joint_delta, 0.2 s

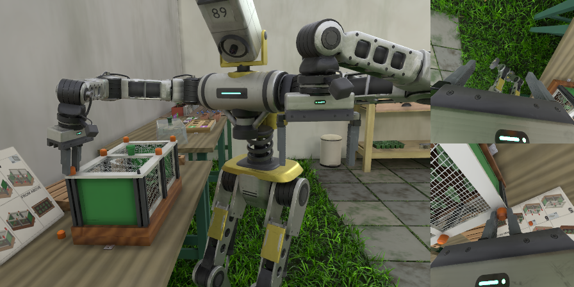R joints 98 37 -95 83 -96 96 -63, 528 -242 222, 7 -22 -97, 95 31 0, 21. L joints 113 80 -93 115 -78 106 -113, 349 361 292, 0 0 -100, 50 -87 0, 110. Torso joints 396. Base. Camera 877 557 457, -75 -62 -23, -63 78 -5

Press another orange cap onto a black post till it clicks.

R483498494495493483498479 L499496499496500499500500 B500500500
